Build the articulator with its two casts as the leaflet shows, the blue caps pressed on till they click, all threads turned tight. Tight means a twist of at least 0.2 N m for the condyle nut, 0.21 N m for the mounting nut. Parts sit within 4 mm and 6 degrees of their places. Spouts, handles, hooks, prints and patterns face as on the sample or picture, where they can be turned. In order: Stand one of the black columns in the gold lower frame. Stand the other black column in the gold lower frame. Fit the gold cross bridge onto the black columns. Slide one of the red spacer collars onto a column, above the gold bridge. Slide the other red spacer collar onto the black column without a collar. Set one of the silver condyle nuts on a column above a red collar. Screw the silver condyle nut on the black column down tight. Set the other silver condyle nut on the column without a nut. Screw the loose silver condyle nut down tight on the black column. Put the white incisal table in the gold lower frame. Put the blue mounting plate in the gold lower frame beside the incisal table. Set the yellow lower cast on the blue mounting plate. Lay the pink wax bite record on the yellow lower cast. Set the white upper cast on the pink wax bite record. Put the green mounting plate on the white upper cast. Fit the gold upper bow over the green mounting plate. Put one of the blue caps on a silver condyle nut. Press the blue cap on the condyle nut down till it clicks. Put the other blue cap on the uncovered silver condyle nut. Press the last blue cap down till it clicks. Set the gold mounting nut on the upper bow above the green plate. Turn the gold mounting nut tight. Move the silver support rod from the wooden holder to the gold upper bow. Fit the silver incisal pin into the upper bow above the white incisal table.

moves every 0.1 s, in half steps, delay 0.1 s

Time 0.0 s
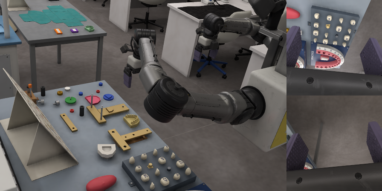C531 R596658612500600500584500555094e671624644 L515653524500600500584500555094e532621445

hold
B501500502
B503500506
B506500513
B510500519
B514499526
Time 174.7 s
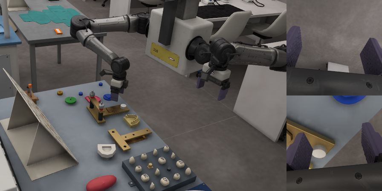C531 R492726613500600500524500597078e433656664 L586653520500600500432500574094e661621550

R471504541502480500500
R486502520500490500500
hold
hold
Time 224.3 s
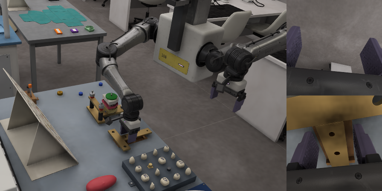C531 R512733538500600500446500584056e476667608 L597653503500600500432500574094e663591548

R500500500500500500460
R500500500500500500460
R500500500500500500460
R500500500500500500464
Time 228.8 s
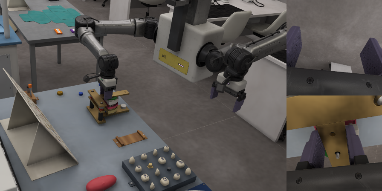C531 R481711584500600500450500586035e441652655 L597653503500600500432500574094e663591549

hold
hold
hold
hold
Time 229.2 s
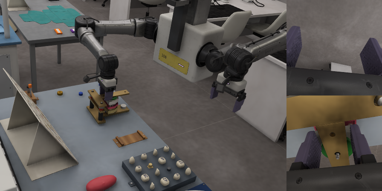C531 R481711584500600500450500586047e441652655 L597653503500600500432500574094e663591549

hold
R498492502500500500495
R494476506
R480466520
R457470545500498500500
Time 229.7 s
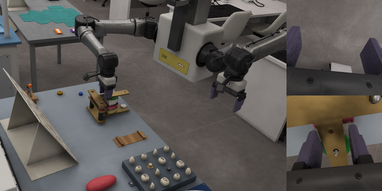C531 R480708585500600500450500586042e441651656 L597653503500600500432500574094e663591549

R438482570
R428492582500498500500e483492604
R424500584500498500500e489494608
R424510584500498500500e495502608
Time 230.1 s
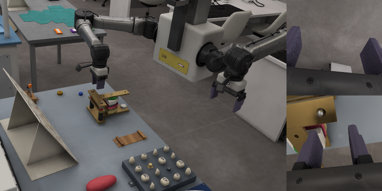C531 R467704599500600500448501586042e438649672 L597653503500600500432500574094e663591548

R426524584500498500500e501512606
R428536582e506516594
R434554572500498500500
R445570559500498502500
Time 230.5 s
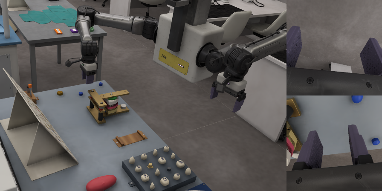C531 R452710616501600499447501585042e438651694 L597653503500600500432500574094e663592549

R463578543502498502500
R481568522
R490546508500498500500
R498520500
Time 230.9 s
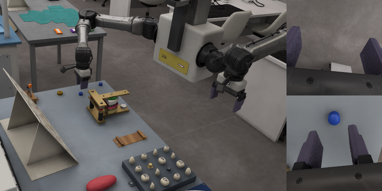C531 R445725624500600500446500584042e439658702 L597653503500600500432500574094e663591549

hold
hold
hold
R496522498
R494546496
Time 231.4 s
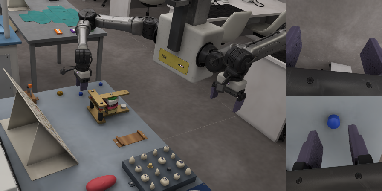C531 R445726624500600500446501584042e439658702 L597653503500600500432500574094e663591549

R496552496
R498540498
R498522500
hold
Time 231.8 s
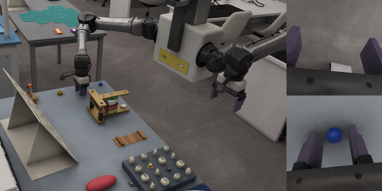C531 R444735623500600500446501584042e439662700 L597653503500600500432500574094e663591549

R500500500
R500500500500500500460
R500500500500500500460
R500500500500500500460
hold
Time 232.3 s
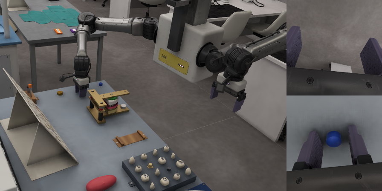C531 R444736623500600500446500584037e439662700 L597653503500600500432500574094e663591549

R500500500500500500467
hold
hold
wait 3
R502476498500496500500
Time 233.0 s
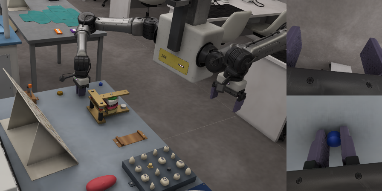C531 R444736623500600500446500584021e439662700 L597653503500600500432500574094e663591549

R504450494500490500500e498474502
R510428484500478500500e496462494
R515422472500468500500
R525424457500464500500
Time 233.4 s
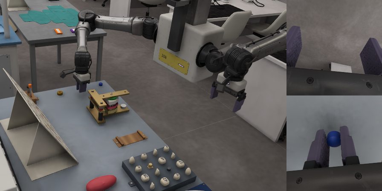C531 R445727622500600499439501580021e439658700 L597653503500600500432500574094e663591549

R531428447500464500500
R533434441500464500500
R534440437500464500500
R538446433500464500500
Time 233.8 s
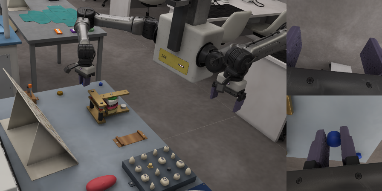C531 R451712612500600500421500561021e437652691 L597653503500600500432500574094e663591549

R540452431500464500500
R542460429500464500500e504478422
R540472433500466500500e508480422
R531492447500474500500
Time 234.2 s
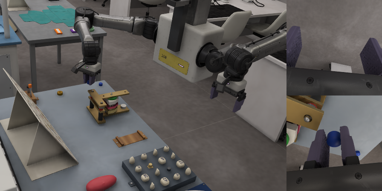C531 R459702598500600500408500539021e437647676 L597653503500600500432500574094e663591549

R519512468500482500500
R508514486
hold
hold
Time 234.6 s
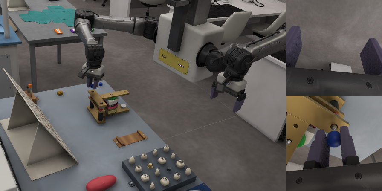C531 R464702590500600500403500525021e438647667 L597653503500600500432500574094e663591549

hold
R500510502500498498500
R500520500
R500522500500500500500
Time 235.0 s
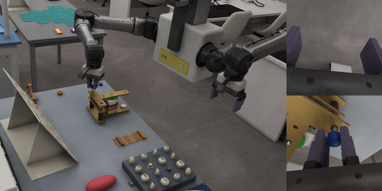C531 R463703590501600500403501525021e438647667 L597653503500600500432500574094e663591549

R500520500
R500518500
R500516500
R500510500
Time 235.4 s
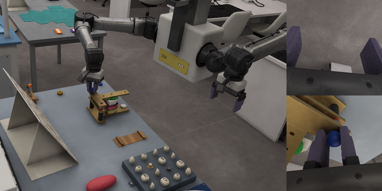C531 R463707590501600500403501525021e438650667 L597653503500600500432500574094e663591549

hold
hold
R500504500500500500512
hold
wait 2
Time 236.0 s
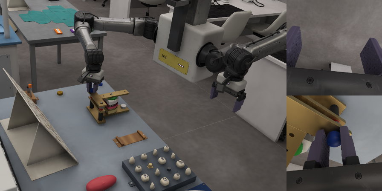C531 R463708590501600500403501525022e438650667 L597653503500600500432500574094e663591549

hold
hold
R500492500
R500482502
R500474502500500500480
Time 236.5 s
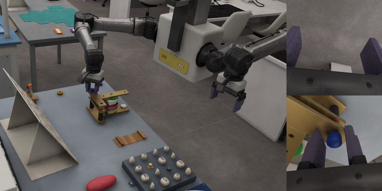C531 R463708590501600500403501525033e438650667 L597653503500600500432500574094e663591549

R500476500
R500482500
hold
hold
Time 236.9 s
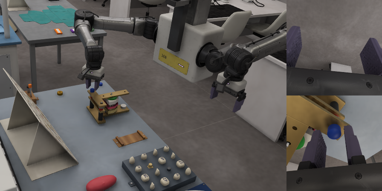C531 R463704590501600500403501525027e438648667 L597653503500600500432500574094e663591549

hold
R500500500500500500487
hold
hold
